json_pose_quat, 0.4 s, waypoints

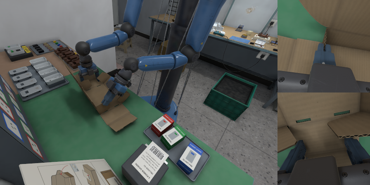R 513 -167 15, 0 0 -100, 100 1 0, 86. L 544 103 72, 70 0 -72, 1 -100 0, 3. Base. Camera 708 524 542, -49 -55 -67, -78 62 6
{"right": {"position": [0.513, -0.167, 0.015], "rotation": [0.001, 0.704, 0.710, -0.001], "gripper": 0.086}, "left": {"position": [0.544, 0.103, 0.072], "rotation": [0.001, -0.927, -0.003, -0.376], "gripper": 0.003}, "base": [0.000, 0.000, 0.000]}

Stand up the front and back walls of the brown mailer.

{"right": {"position": [0.513, -0.167, 0.009], "rotation": [0.001, 0.705, 0.709, 0.000]}, "left": {"position": [0.535, 0.102, 0.058], "rotation": [-0.001, -0.933, -0.001, -0.359], "gripper": 0.005}}
